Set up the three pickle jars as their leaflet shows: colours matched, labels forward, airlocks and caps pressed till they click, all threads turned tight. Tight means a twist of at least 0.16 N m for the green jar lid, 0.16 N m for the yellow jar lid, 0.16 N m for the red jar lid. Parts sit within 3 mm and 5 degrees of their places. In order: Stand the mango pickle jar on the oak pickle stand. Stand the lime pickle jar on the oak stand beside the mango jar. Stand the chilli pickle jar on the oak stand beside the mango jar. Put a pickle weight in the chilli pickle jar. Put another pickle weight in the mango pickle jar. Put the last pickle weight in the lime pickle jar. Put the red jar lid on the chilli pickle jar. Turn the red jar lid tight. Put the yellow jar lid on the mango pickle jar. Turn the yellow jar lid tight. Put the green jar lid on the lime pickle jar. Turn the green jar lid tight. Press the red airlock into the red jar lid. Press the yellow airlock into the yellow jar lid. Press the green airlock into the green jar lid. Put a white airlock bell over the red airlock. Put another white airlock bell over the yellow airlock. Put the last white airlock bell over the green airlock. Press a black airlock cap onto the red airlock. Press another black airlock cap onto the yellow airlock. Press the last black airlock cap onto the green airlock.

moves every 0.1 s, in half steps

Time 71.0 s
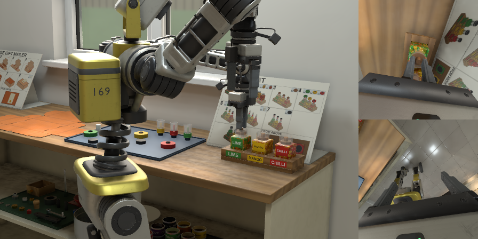C513 R538566608500600500537500407110e525503537 L553617721500600500561500579026e487551747

hold
hold
L499498498
L499492498
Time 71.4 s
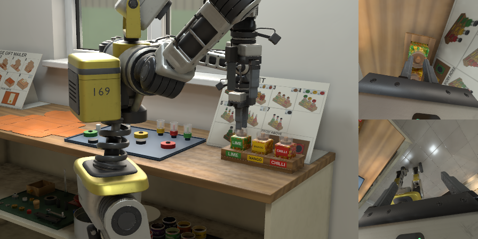C513 R538566608500600500537500407110e525503537 L553617721500600500561500579026e487551747

L500484500
L495476503
L482476508500496500540
L456486520500488500540
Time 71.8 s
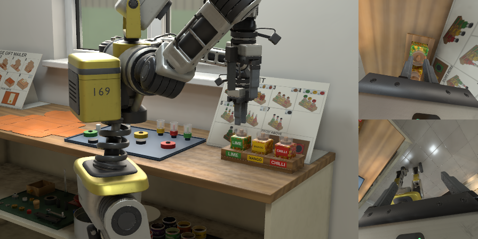C513 R539566608500600500537500407110e525503537 L551612722500600500560500580028e485549748

L431502532500476500540
L411514542500452500513
L401522545500430500500
L401524545500420500500e399504528
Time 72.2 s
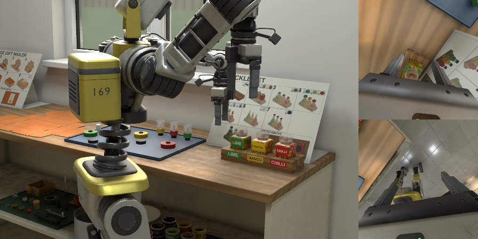C513 R538566608500600500537500407110e525503537 L533614730501600500530500595072e466550756

L403524544498418501500e398500519
L403522544498418501500
L403522544501418502500
L400524543501418502500
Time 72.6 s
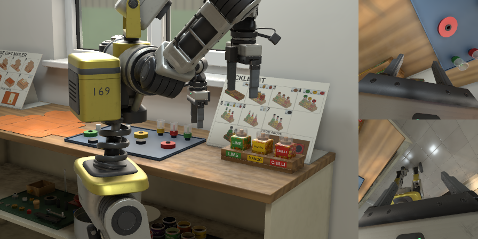C513 R538566608500600500537500407110e525503537 L512619740500600500469500595072e443551758

L401526545500422500500
L406528542500438500500
L417532536500460500500
L445530524500480500500
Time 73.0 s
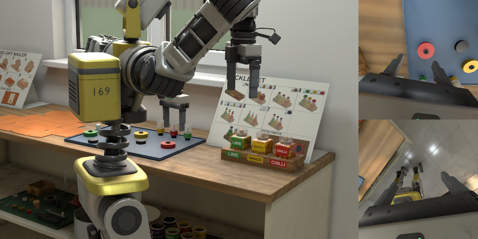C513 R538566608500600500537500407110e525503537 L492626750501600500429500571072e422552754

L473524513
L490514506
hold
hold
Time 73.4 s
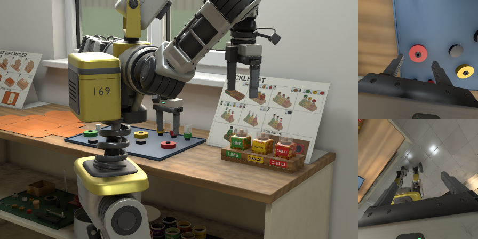C513 R538566608500600500537500407110e525503537 L488629751501600500427500569072e419551753

hold
L502512499
L502526499
L499544498
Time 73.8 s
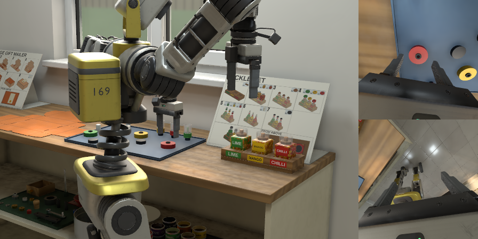C513 R538566608500600500537500407110e525503537 L488633751501600500427500569072e420552754

L499556498
L500550500
L500532500
L500514500500500500500
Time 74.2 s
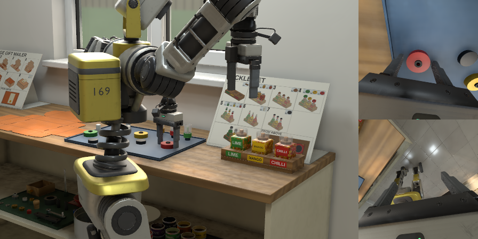C513 R538566608500600500537500407110e525503537 L488642751500600500427500569072e424553755

hold
hold
L500500500500500500478
hold
hold
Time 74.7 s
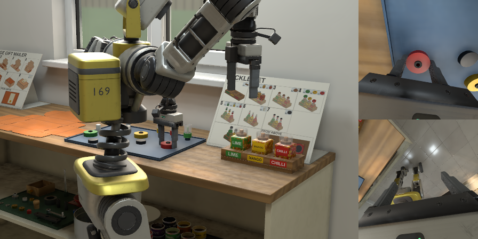C513 R538566608500600500537500407110e525503537 L488642751500600500427500569055e425553755

hold
hold
L500500500500500500493
L500500500500500500504
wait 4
L500484500
L502464499
L510436494500496500500
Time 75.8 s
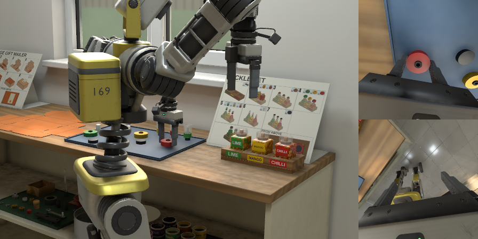C513 R538566608500600500537500407110e525503537 L488639751500600500427500569055e423553755

L525416488500490500500
L555412471498478501500
L584422457499466503500
L601440447501452502500e604494526
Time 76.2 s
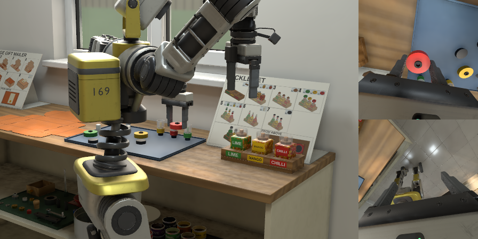C513 R538566608500600500537500407110e525503537 L499621745500600500417500556055e430552757

L610458442500440500500e619488520
L613472440500436500500e629490509
L615476439500434500500e628490494
L617478438499432498500e630492481
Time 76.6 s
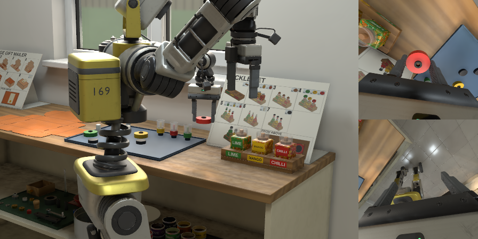C513 R538566608500600500537500407110e525503537 L524613732499600500401499513055e457550758

L617478438501432497500e626492470
L615478439501434497500e621492458
L615478439499434498500e614488446
Re499506498 L615478439499434498500
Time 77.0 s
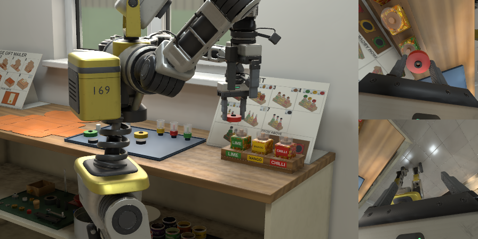C513 R538566608500600500537500407110e525503537 L549608718500600500407500463055e484547749

L615476439500436500500e606490423
L617476438502442499500e601496410
L613486440502452499500
L603496446501468497500
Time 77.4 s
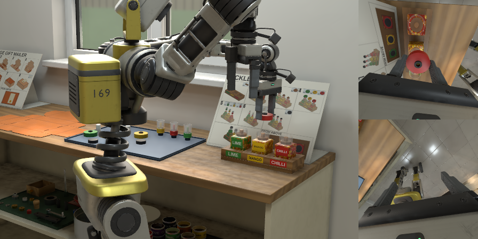C513 R538566608500600500537500407110e525504537 L574604704499600500431499428055e506546728

L589510454499480498500
L561520470499490498500
L532528484
L512524498
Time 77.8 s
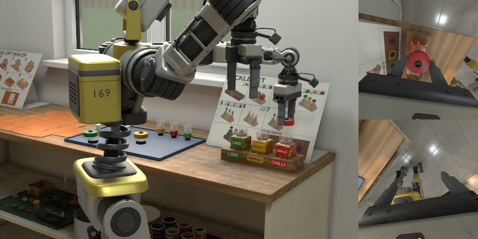C513 R539566608500600500537500407110e525504537 L587607697500600500438499421055e517549710

L503512501
hold
hold
L500510500
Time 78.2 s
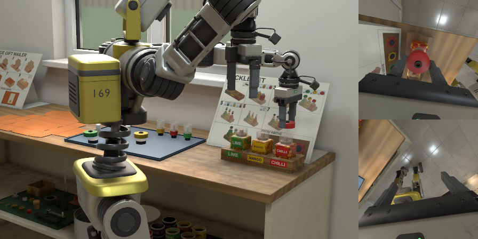C513 R538566608500600500537500407110e525504537 L588608697500600500438500422055e517550709

L502520499
L501528497
L499530498
L500526500
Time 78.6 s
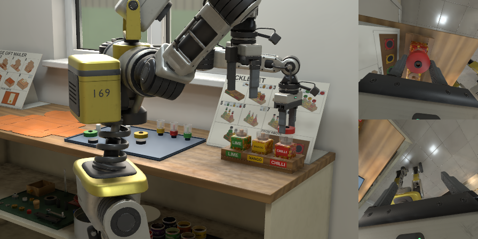C513 R538566608500600500537500407110e525504537 L588614696500600500438500422055e517553709

L501516502
hold
L500502500
hold
hold
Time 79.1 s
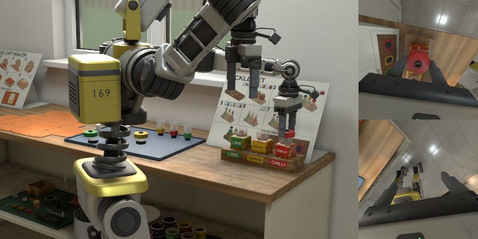C513 R538566608500600500537500407110e525504537 L588616696500600500438500422055e517554708

L500500500500502500500
L500502500500506500500
L500502500500512500500
L500502500500520500500
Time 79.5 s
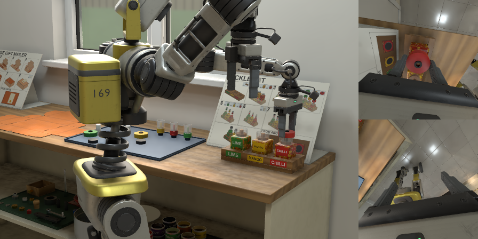C513 R538566608500600500537500407110e525504537 L588616696500600500434500425055e517554708

L500502500500534500500
L500502500502550499500
L500502500502568499500
L498502501500582500500
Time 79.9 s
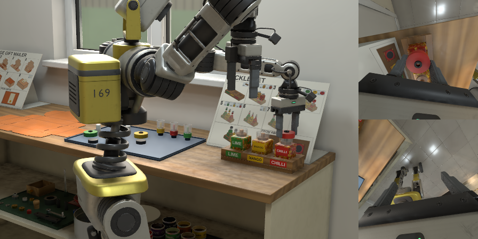C513 R538566608500600500537500407110e525504537 L588617696500600500411500454055e517555708

L500502500500590500500
L500502500500592500500
L500502500500592500500
L500504500500592500500
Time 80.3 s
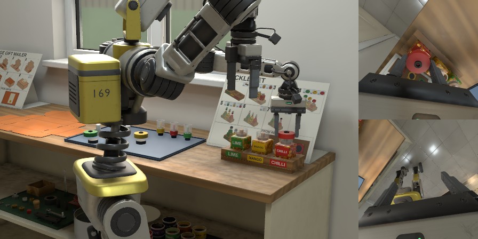C513 R538566608500600500537500407110e525504537 L588617696500600500402500520055e517555709

L500504500500594500500
L500504500500594500500
L502504499500592500500
L502504499500592500500
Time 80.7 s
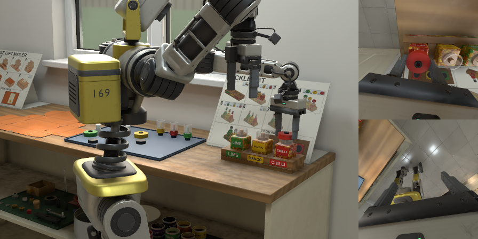C513 R538566608500600500537500407110e525504537 L588618696500600500438500578055e517556708

L502506499500594500500
L502506499500590500500
L502504499500568500500
L502504499500544500500
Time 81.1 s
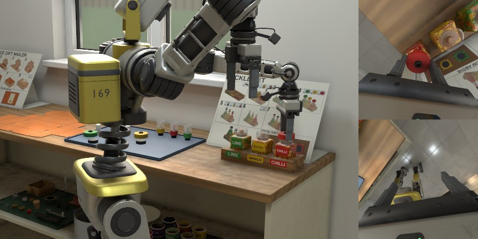C513 R538566608500600500537500407110e525504537 L588618696500600500495500600055e517556708

L502506499500532500500
L502506499500530500500
L502506499500532500500
L502504499500532500500
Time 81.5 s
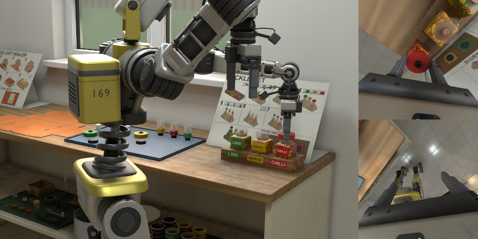C513 R538566608500600500537500407110e525504537 L588618696500600500520500598055e517556708

L502504499500536500500
L502506499500558500500
L502506499500582500500
L502506499499592498500
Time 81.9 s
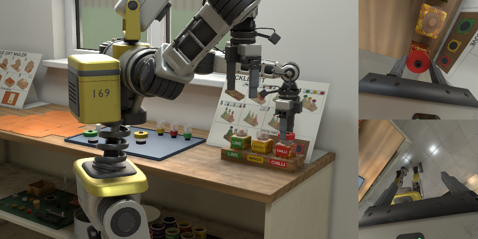C513 R538566608500600500537500407110e525504537 L588618696500600500559500581055e517556708

L502504499499592498500
L502506499500592500500
L502504499500594500500
L502504499500594500500
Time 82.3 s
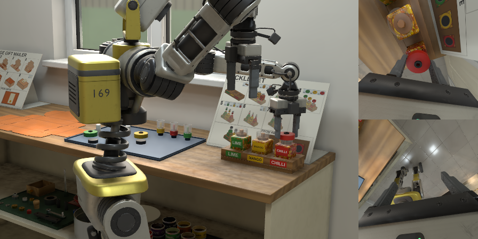C513 R538566608500600500537500407110e525504537 L588618697500600500597500524055e517556708

L502504499500594500500
L501506497499594498500
L501504497499592498500
L501504497500592500500
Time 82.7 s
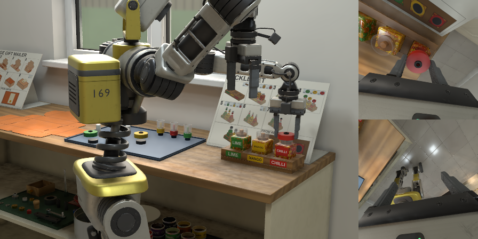C513 R538566608500600500537500407110e525504537 L588618697500600500590500456055e517556708

L501504497500594500500
L501504497500594500500
L501506497500584500500
L501506497500560500500
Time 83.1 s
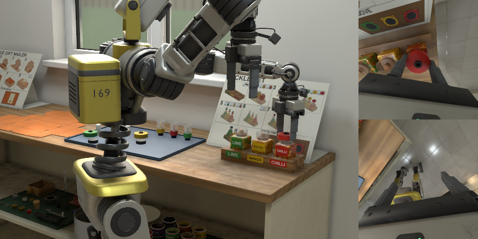C513 R538566608500600500537500407110e525504537 L588619696500600500543500410055e517557708

L501504497500540500500
L500504500500532500500
L500506500499530498500
L500504500500530500500
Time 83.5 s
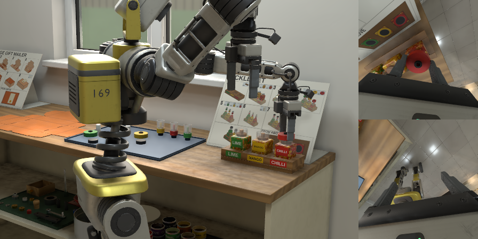C513 R538566608500600500537500407110e525504537 L588619696500600500517500401055e517557708

L499504498500532500500
L499504498500526500500
hold
hold
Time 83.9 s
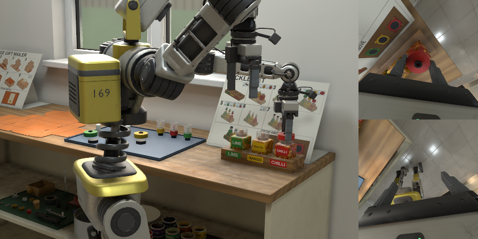C513 R538566608500600500537500407110e525504537 L588619696500600500499500400055e517557708

L500504500500500500510
L500504500500500500508
hold
hold
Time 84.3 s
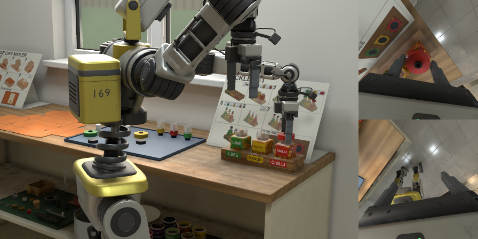C513 R538566608500600500537500407110e525504537 L588619696500600500499500400063e517557708

L500500500500494500500
L500500500500458500500
L500500500500416500500
L499500498500396500500
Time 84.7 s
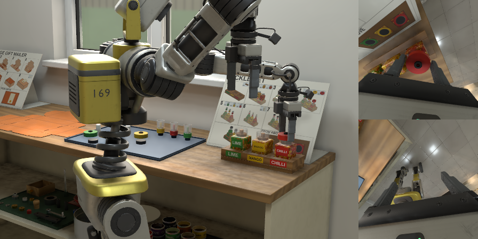C513 R538566608500600500537500407110e525504537 L588619696500600500530500405063e517557708

L500500500500392500500
L500500500500390500500
L500500500500390500500
L500500500500390500500
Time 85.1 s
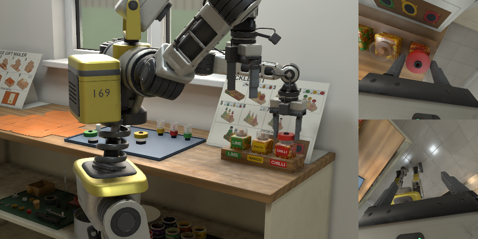C513 R538566608500600500537500407110e525504537 L588619696500600500590500457063e517557708

L500500500500390500500
L500500500499390498500
L500500500499390498500
L500500500500392500500
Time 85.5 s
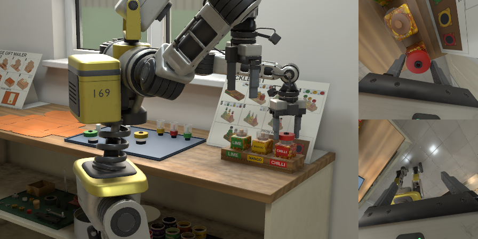C513 R538566608500600500537500407110e525504537 L588619696500600500593500538063e517557709

L502500499500392500500
L500500500500390500500
L500500500500390500500
L500500500500390500500
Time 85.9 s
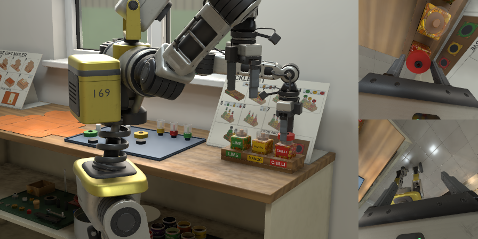C513 R538566608500600500537500407110e525504537 L588619696500600500536500593063e517557708

L500500500500390500500
L500500500500390500500
L500500500500392500500
L500500500500392500500
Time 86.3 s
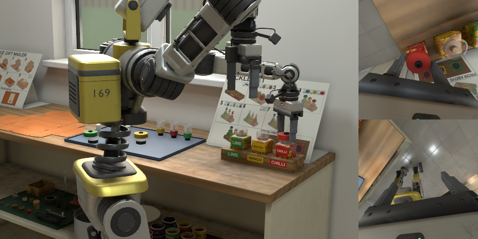C513 R538566608500600500537500407110e525504537 L588619696500600500456500590063e517557708

L500500500500390500500
L500500500500390500500
L500500500500390500500
L500500500500390500500
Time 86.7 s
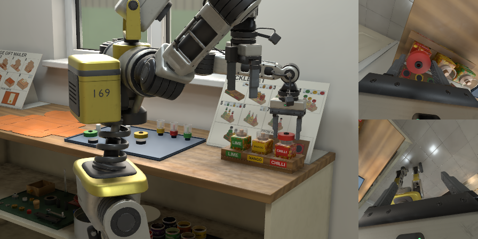C513 R538566608500600500537500407110e525504537 L588619696500600500404500528063e517557708

L500500500500390500500
L500500500500392500500
L500500500500392500500
L500500500500390500500
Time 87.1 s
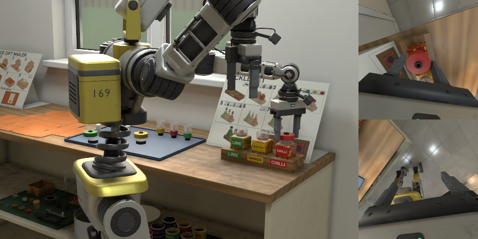C513 R538566608500600500537500407110e525504537 L588619696500600500414500449063e517557708

L500500500500394500500
L500500500500432500500
L500500500500474500500
hold
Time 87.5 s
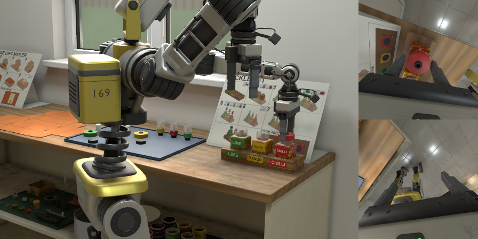C513 R538566608500600500537500407110e525504537 L588619696500600500451500413063e517557708

L500500500500500500486
hold
hold
hold
L500500500500502500493
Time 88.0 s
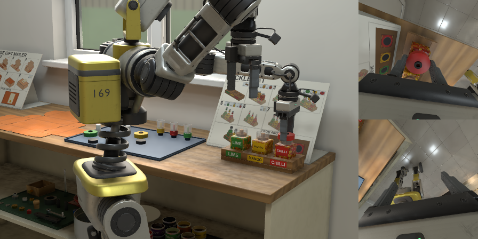C513 R538566608500600500537500407110e525504537 L588619696500600500451500413055e517557708

L500500500500502500504
hold
hold
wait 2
L500502500500510500500
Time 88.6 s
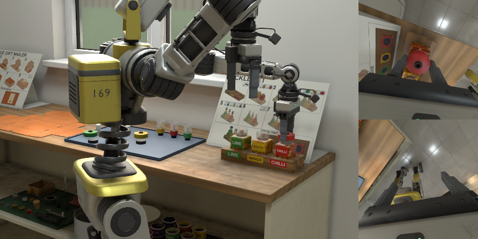C513 R538566608500600500537500407110e525504537 L588619696500600500449500414055e517557708

L500504500500532500500
L500506500500556500500
L500506500500576500500
L500506500500588500500
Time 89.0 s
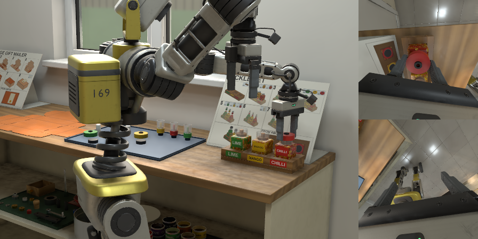C513 R538566608500600500537500407110e525504537 L588619696500600500416500445055e517557708

L500506500500594500500
L500506500500594500500
L501506502500594500500
L501506502500594500500
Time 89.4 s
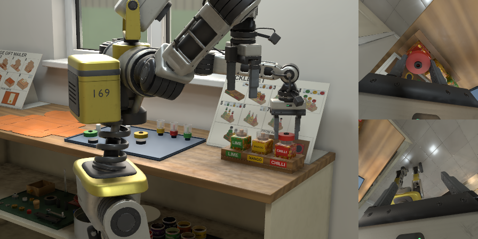C513 R538566608500600500537500407110e525504537 L588619696500600500401500512055e517557708

L501506502500594500500
L501506502500592500500
L503506501500592500500
L503506501500594500500
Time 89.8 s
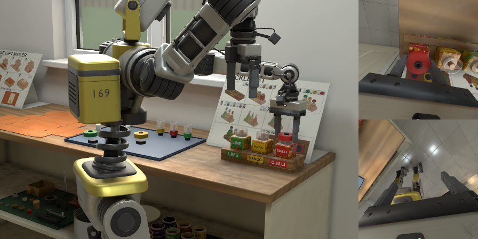C513 R538566608500600500537500407110e525504537 L588619696500600500431500573055e517557708

L503506501500594500500
L503504501500594500500
L503504501502594499500
L503504501501594497500
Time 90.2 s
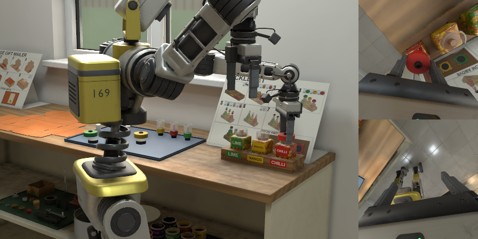C513 R538566608500600500537500407110e525504537 L587620696500600500494500600055e517557708

L503504501499594498500
L502504499500594500500
L503504498500594500500
L503506498500590500500
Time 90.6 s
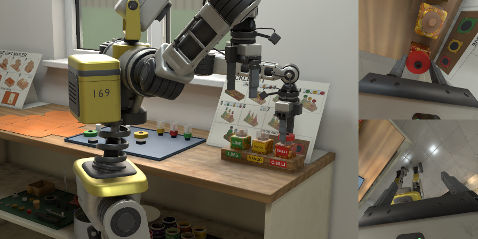C513 R538566608500600500537500407110e525504537 L588620696499600500559500580055e517557708

L502506499499578498500
L502504499499564498500
L503504498500558500500
L502504496500558500500
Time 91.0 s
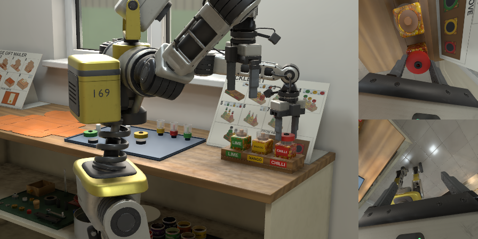C513 R538566608500600500537500407110e525504537 L588620697499600500590500544055e517557708

L501506497499556498500
L501506497499556498500
L502504496500556500500
L502504496500556500500
